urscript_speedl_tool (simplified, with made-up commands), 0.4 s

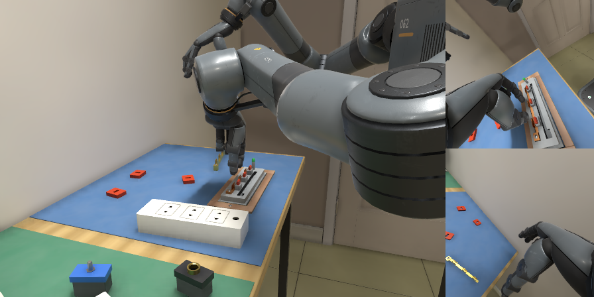R -38 68 916, 0 100 0, -100 0 8, 96, tips 17 -13 122, 29 106 123, 6 107 125, -18 107 121. L 22 237 649, 0 100 0, -14 0 -99, 10, tips 17 -28 123, 25 -65 124, 6 -43 74, -13 -40 65. Base. Camera 296, 0 30 95, 100 1 0

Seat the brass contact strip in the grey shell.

right: speedl(in_tool([0.000, 0.000, 0.000, 0.00, 0.00, 0.00]), a=5)
right: rq_move(0)
right: set_thumb([0.000, 0.000, 0.000])
right: set_index([0.000, 0.000, 0.000])
right: set_middle([0.000, 0.000, 0.000])
right: set_ring([0.000, 0.000, 0.000])
left: speedl(in_tool([-0.066, -0.186, -0.042, -0.01, 0.00, -0.21]), a=5)
left: rq_move(218)
left: set_thumb([0.000, 0.000, 0.000])
left: set_index([0.000, 0.000, 0.000])
left: set_middle([0.000, 0.000, 0.000])
left: set_ring([0.000, 0.000, 0.000])
set_base([0.000, 0.000, 0.000])
